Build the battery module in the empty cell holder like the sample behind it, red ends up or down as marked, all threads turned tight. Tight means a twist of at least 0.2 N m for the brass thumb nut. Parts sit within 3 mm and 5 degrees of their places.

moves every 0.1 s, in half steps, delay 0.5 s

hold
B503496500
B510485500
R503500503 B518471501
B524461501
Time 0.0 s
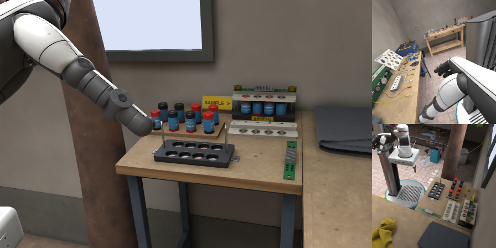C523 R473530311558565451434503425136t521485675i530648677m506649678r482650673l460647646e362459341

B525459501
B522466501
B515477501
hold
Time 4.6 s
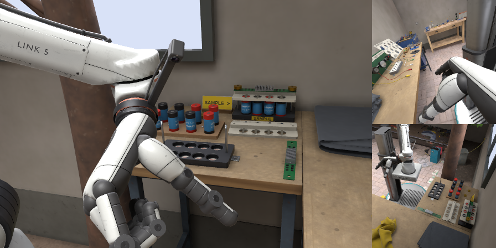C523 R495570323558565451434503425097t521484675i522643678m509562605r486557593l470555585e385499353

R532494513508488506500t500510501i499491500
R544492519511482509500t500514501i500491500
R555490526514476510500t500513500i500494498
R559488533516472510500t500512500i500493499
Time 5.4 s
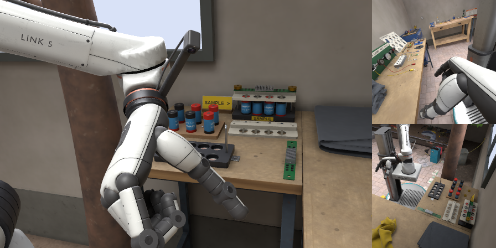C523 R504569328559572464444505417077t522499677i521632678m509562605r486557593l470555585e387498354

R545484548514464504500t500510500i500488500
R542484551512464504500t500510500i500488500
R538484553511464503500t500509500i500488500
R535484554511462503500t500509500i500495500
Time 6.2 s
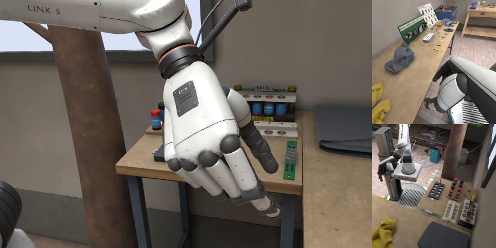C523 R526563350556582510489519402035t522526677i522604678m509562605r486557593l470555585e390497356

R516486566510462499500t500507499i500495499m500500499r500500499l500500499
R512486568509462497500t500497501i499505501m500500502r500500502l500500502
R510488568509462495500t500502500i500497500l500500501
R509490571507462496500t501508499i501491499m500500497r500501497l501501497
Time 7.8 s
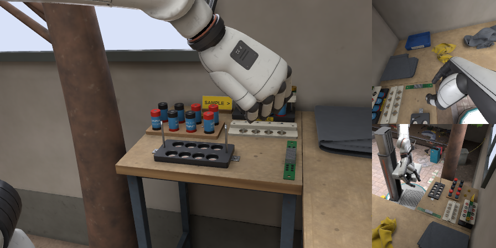C523 R532555413512572568584530454022t521536677i522597678m509562606r486557594l470555585e395496357

R479520589507464489500
R477524590506464487500
R476530592506464487500
R472536594506466487500
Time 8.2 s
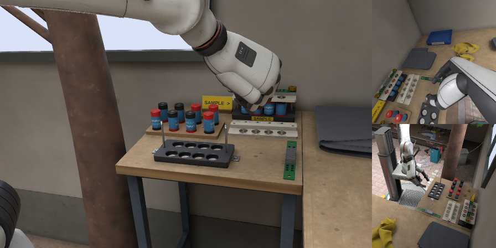C523 R528557431497569572595524480023t521535677i522597678m509562606r486557594l470555585e400496357

R471542596506466487500
R469546592504468488500
R471548585504472488500
R473544572504478488500
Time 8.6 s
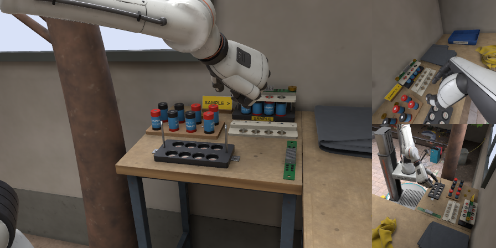C523 R523562451484568571598516508023t521535677i522597678m509562606r486557594l470555585e408495360

R477538558503482491500
R481530544503486495500
R483522531503492497500
R488512515501496497500
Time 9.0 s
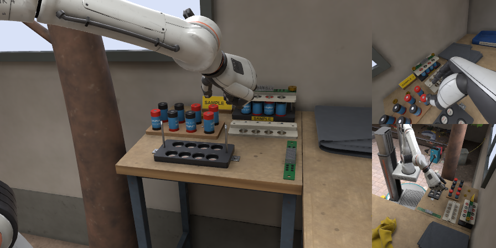C523 R516571471473569567595506532023t521535677i522597678m509562606r486557594l470555585e418496366

hold
R498498501
hold
hold
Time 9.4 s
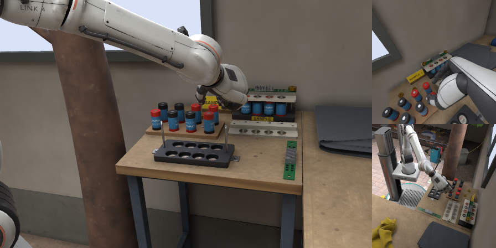C523 R513578481469569565591501542023t521535677i522597678m509562606r486557594l470555585e424497370

hold
R497498499
hold
R497498499
R497498499
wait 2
R497514499
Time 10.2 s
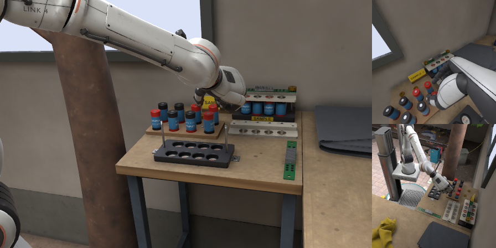C523 R512579481469570565591501542023t521535677i522597678m509562606r486557594l470555585e424498371

R495530497
R492538496502500499500
R493534498501500497500
R497530497
R497524499
R499518498
R497510499
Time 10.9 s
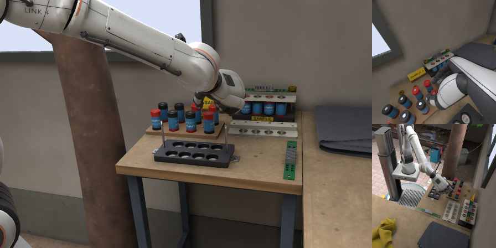C523 R511583481469569565590501543023t521535677i522597678m509562606r486557594l470555585e425498371

hold
hold
R500498500
hold
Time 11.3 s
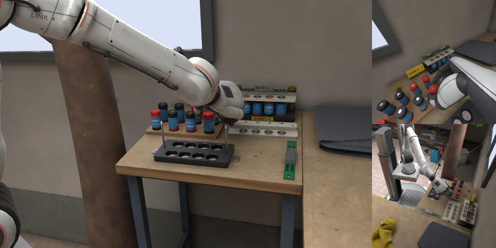C523 R511589481470569565590500543023t521535677i522597678m509562606r486557594l470555585e427498373

hold
hold
Rt500505500i500495500
hold
Rt500505500i500494500
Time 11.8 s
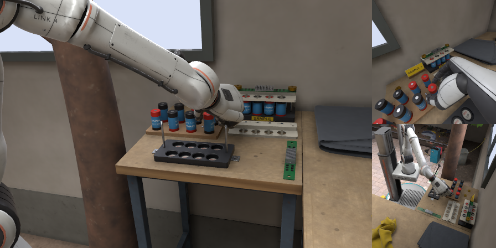C523 R511590481470570565590500543023t521535677i522597678m509562606r486557594l470555585e427499373

Rt500504500i500494500
Rt500504500i500494500
Rt500501500i500498499
Rt501507498i501492497m500500498r500500498l500500498
Rt501515496i502486495m500499495r500500496l501500496
Rt502519494i503482494r500500496
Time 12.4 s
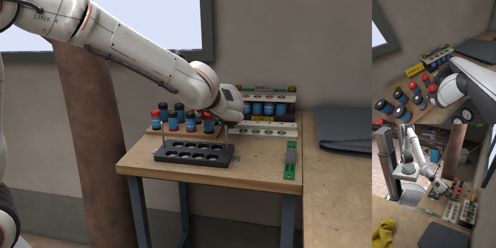C523 R511590481470570565590500543015t521541677i522591679m509561606r486557594l470555585e427499373

Rm500500495r500500496l501501496
R497488499t502518495m500500495r500500496l501501496
R497468499i502482495r500500496
R493448492500502500500m500500496r500501496l500501497
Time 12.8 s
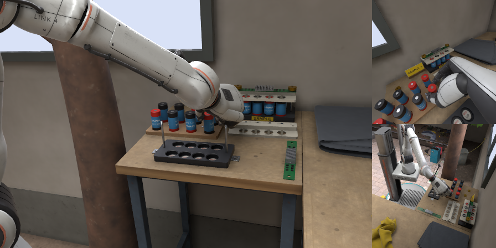C523 R511590481470570565590500543013t521541677i522589678m509562604r486557592l470556583e427499373

R486436477500504500500m500500496r500501496l500501497
R474444460500506500500
R463464445500506500500m500500496r499501496l500501497
R455484433500504500500
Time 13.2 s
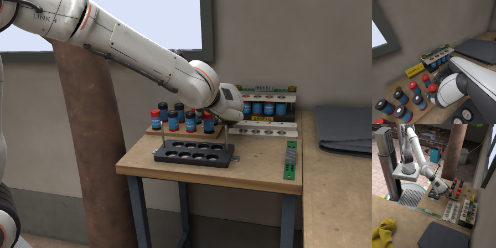C523 R510588481470569565591500542012t521542676i522589678m509561598r486557587l470557578e426498372

R453498429501504502500m500501497r499501497l500501498
R458514436501504502500m500502498r500502498l500501498
R467530450498504501500
R479538469498502501500m500502498r500502499
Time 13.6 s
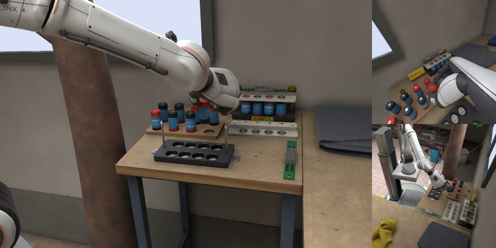C523 R506577473473569567592499538012t521542676i522589678m509561593r486558583l470558575e414496364

R491538484
R498528494
hold
hold
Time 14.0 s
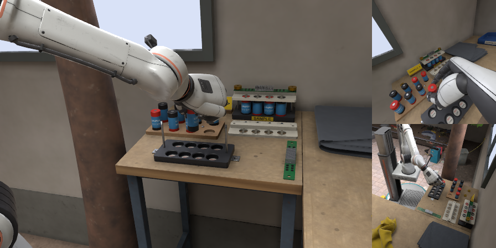C523 R497579459476569568594499534013t521542676i522589678m509563590r486560580l469559572e401496357

hold
R500500500
R499502503497500499500
R499506503
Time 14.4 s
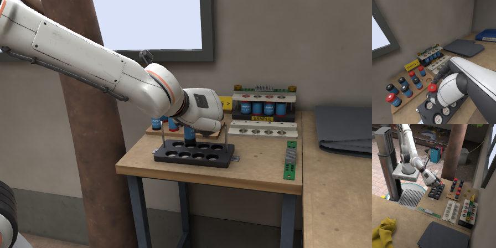C523 R496585457476569568594500534013t521542676i522589678m509564589r486560579l469559572e402495357

R499508503
R500510500
R499508498
R499506498
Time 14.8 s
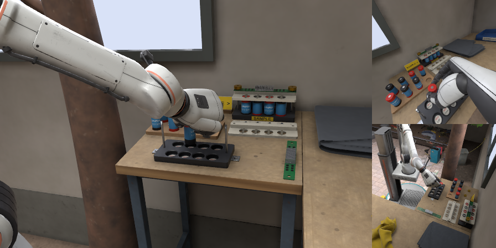C523 R496586458476570567594500534013t521542676i522589678m509564589r486560579l469559572e402495357

R500506500
R500508500
R499508498
R499506498
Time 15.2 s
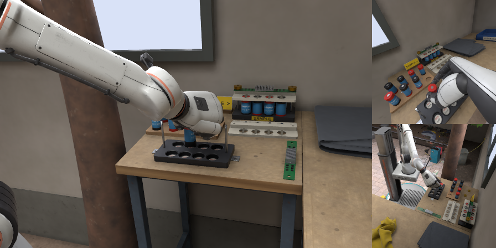C523 R496588458476570567594500534013t521542676i522589678m509564589r486560579l469559572e404495358

R498506501
R498504501
hold
hold
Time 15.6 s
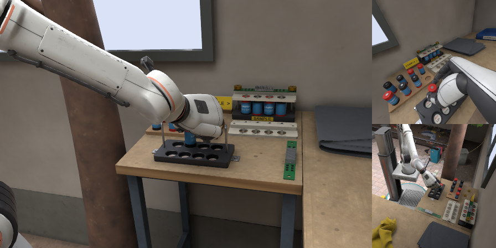C523 R496589458476570567594499534013t521542676i522589678m509564589r486560579l469559572e405495358

hold
Rt501514496i502487496
Rt500505499i501495499
Rt500499500i500501500
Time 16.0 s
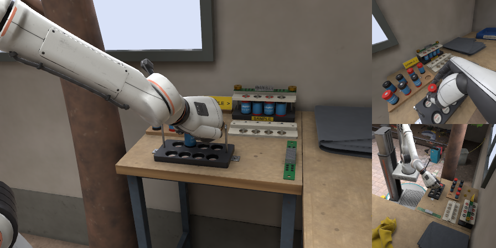C523 R496590458476570567594499534013t521542676i522589678m509564589r486560579l469559572e405495359

Rt500499500i500501500
Rt500498500i499502500
Rt500498500i500502500
Rt500494500i500507500m500499502r500499502l500499502
Rm500496506r500496504
Rt500497500i500504500m500496508r500498509l500499506
Rm499499512r500499506l502496506
R500496500m499500509r500500504l501498508
R500480500r500500503
R501460504500496500500m500500503l500501504
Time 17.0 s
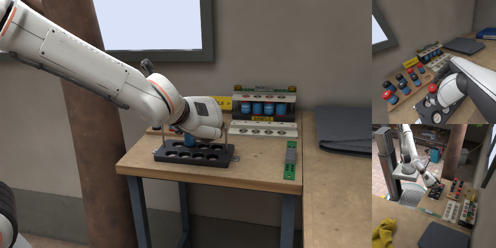C523 R496590458476570567594499534022t521537676i522595678m509564590r486560580l469559573e405495359

R502454520499486498500m500501503r500500503
R505460540497474499500r500500503l501500502
R507474559496466499500r500500503
R509486571496464499500r500500503l501499501
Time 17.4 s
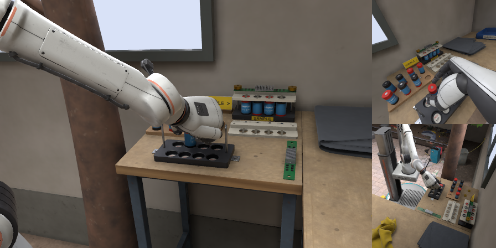C523 R496590458476570567594500534023t521535676i522598678m509561602r486557588l469556581e404495358

R506494576497464499500
R505498574499466498500
R504502564499470498500
R503506554501476497500
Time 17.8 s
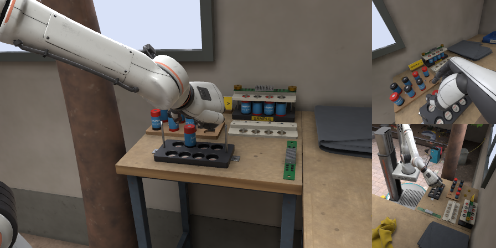C523 R496581464468571562588499547023t521535676i522598678m509561605r486557592l470556584e410495362

R502512533501484497500
R500516519501490497500
R500510506502496499500
hold
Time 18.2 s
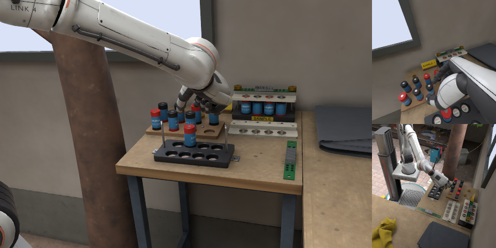C523 R497580479454574549573500568023t521535676i522598678m509561605r486557594l470555585e427498372

R499498498
hold
R497502499
R497514499
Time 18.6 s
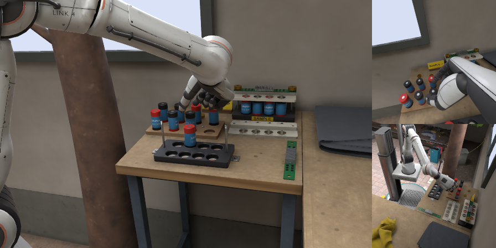C523 R497583485449575543564500577023t521535676i522598678m509561605r486557594l470555585e433501377

R497526499
R499528498
R499522498
R499512498
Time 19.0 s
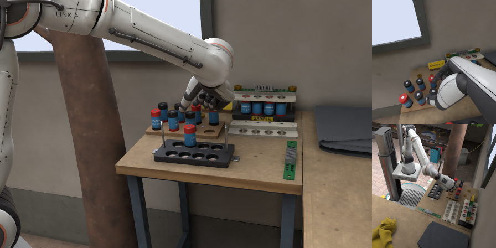C523 R497583485449574543564500577023t521535676i522598678m509561605r486557594l470555585e433501377

hold
hold
Rt500502500i499497500
Rt500504500i499494500
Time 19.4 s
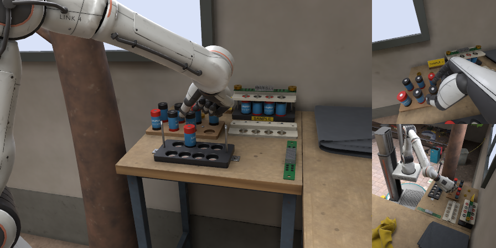C523 R497589485449574543564500577023t521535676i522598678m509561605r486557594l470555585e434501378

Ri500494500
Rt500504500i500493499
Rt500503500i501493499
Rt500503500i500494500
Rt500501500i500498500
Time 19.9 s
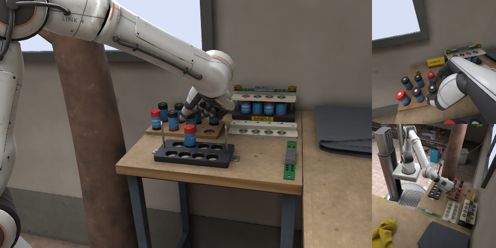C523 R497590485449574543564500577022t521536676i521597678m509561605r486557594l470555585e435502378

Rt501509498i501492498m500500497r500500497l500501497
Rt501516496i502485495m500499495r500500496l501500496
Rt502518495i503483494r500500496l501501496
R498494501t502519495i503482494m500500495r500500496l501501496
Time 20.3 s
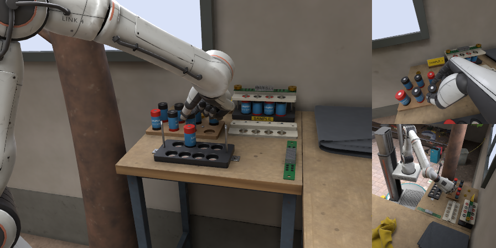C523 R497590485449574543564500577015t521540676i522590678m509561605r486557594l470555585e435502378

R498476501m500500495r500500496l501501496
R499454498r500500496
R497432492500496500500m500500496r499501496l500501497
R494420483500492500500m500500496r499501496l500500497
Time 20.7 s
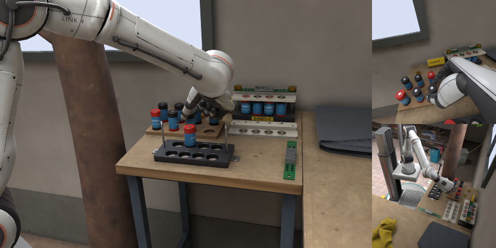C523 R497590485449574543564500577013t522541676i522588678m509561602r486557591l470556582e435502378

R487424466500490500500m500500496r499501496l500501497
R479438448500490500500m500500496r500501496l500501497
R471462432500490500500
R468488422500488500500m500502498r500502498l500501498
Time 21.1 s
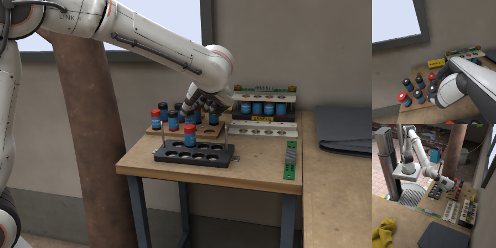C523 R497584485449574543564500577012t522541676i522588678m509561597r486557586l471557577e432500376

R469516426501488502500
R473536437499488503500
R483554461499488503500t502519495m500501499r499502499
R493562485499490503500
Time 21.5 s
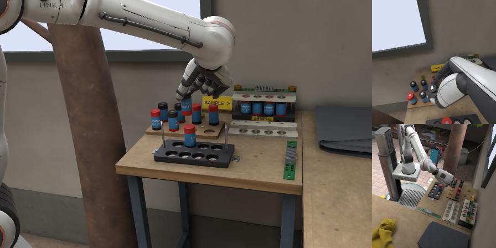C523 R494569476447575540559499581012t522541676i522588678m509561592r486558581l469558574e425498370

R499556498
R500540500498496501500
R499520498
hold
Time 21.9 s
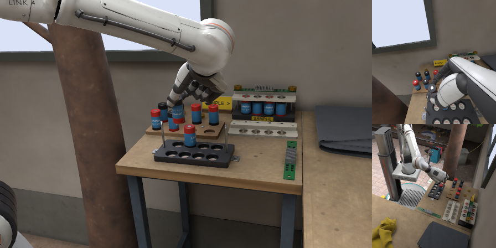C523 R488574461444575536553499585013t522541676i522588678m509563590r486560580l469559572e422497367

hold
hold
R498500501
R499502504497500499500
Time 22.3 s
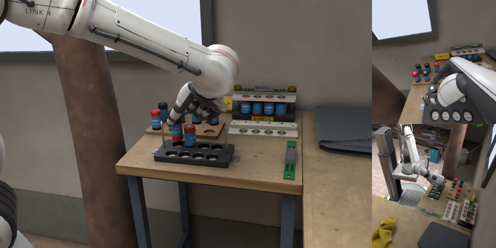C523 R488584461442574533550500587014t522541676i522588678m509564589r485561579l469559572e427498369

R499504504496500499500
R499506503
R497508499
R499506498
R499506498
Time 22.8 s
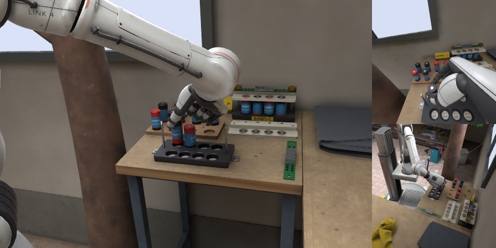C523 R488585461442575533550500587014t522541676i522588678m509564589r485561579l469559572e427498369

R500508500
R498508501
R497506499
R499504498
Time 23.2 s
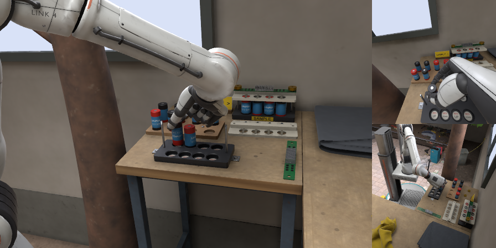C523 R488587461442575531550502587014t522541676i522588678m509564589r485561579l469559572e428498370

R500504500
hold
hold
hold
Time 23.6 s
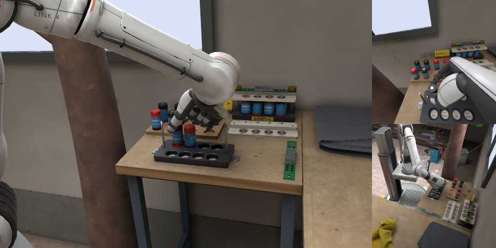C523 R488589461442575531550502587014t522541676i522588678m509564589r485561579l469559572e429499370

Rt501510498i501491498
Rt501500500i500499500
R497500499t500499500i500501500
Rt500498500i500501500
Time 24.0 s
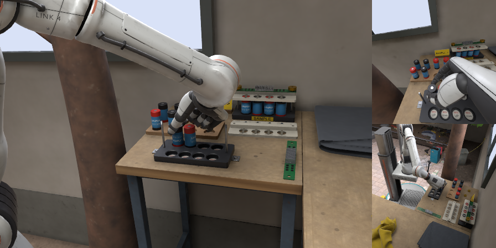C523 R488590461442575531550502587014t522541676i522588678m509564589r485561579l469559572e429499370

Rt500498500i500502500
Rt500498500i500502500
Rt500496500i500507500m500498504r500498505l501498505
Rt500497500m500496506l500498505
R500498500i499505500m500499510r500497510l501498508
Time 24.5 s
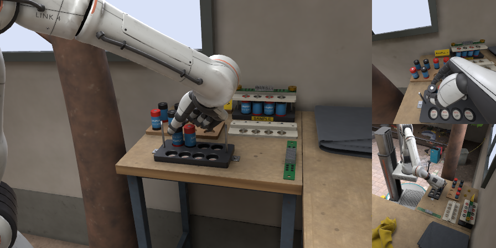C523 R488590461442575532550502587016t522539677i522590678m509564589r485561579l469559572e429499370

Rm500500509l501499506
R499488498m500500505r500500505l500500504
R497470499m499500503r500500503l500500502
R497452509499496498500m499500503r500500503l501500502
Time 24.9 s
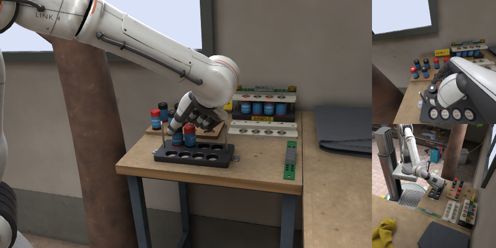C523 R488590461442575532550502587022t522536677i522596678m509562593r486559583l469557576e429499370

R492440526495486491500l501500502
R485442549494476487500m500500503r500499502l501500502
R480456572495472485500m500501503l501499501
R475474590494470483500l501499501
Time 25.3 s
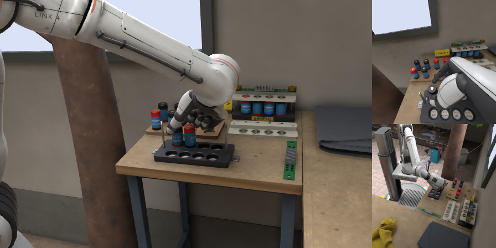C523 R488587461442575532550502587023t521535676i521598678m509561601r486558590l469557582e428498370

R471484596496472482500
R470492594499472484500
R472496594501472483500
R473500591501472483500
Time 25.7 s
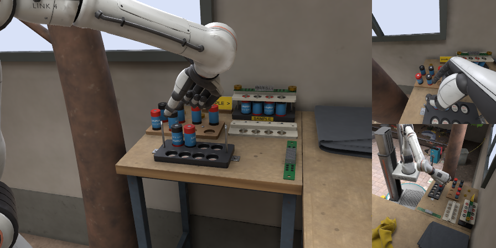C523 R485576470445581520536501593023t522535676i521598678m509561604r486557593l470556584e429499373

R472504587501474483500
R473512578503476484500
R480522561504480488500
R487530538503486491500
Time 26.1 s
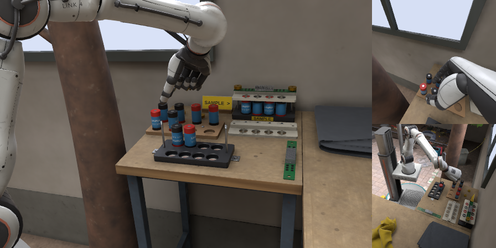C523 R479574491453588506514501599024t522535676i521598678m509562605r486557594l470555584e434503385

R493532517504492494500
R497522503
R499508498502500499500
hold
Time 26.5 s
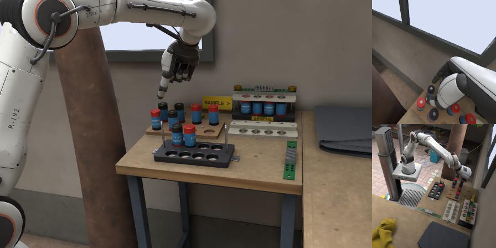C523 R474577507464593498495501600024t522535676i521598678m509562605r486557594l470555584e439510397

hold
hold
hold
R501498497
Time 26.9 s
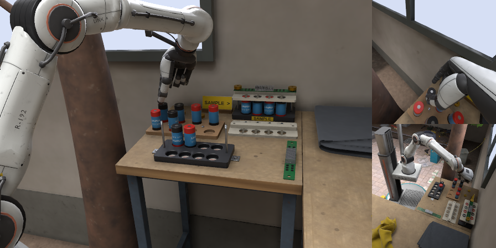C523 R473582510466594497491500600024t522535676i521598678m509562605r486557594l470555584e439511400

hold
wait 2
R499512496
R499526496
R499530496
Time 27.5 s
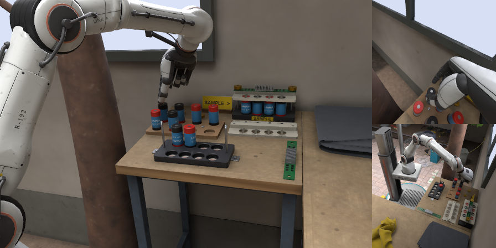C523 R474582510466594497491500600024t522535676i521598678m509562605r486557594l470555584e439511399

R499522496
R499510498
hold
R499498498
hold
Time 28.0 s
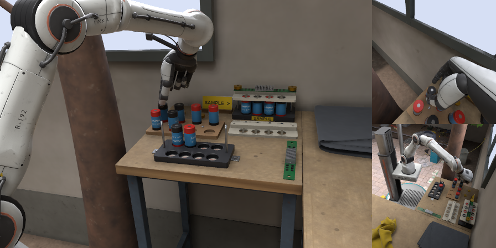C523 R474586510466594497491500600024t522535676i521598678m509562605r486557594l470555584e440512400

Rt500502500i500496500
Rt500505500i500494500
Ri500494500
Rt500504500i500494500
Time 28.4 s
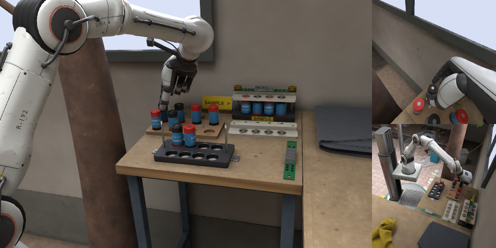C523 R474589510466594497491500600024t522535676i521598678m509562605r486557594l470555584e440512400

Rt500504500i500494500
Ri500493500
Rt499500500i500497499
Rt500507498i501491497m500500498r500501498l500500499
Rt501514496i502485495m500499495r500500496l501500496
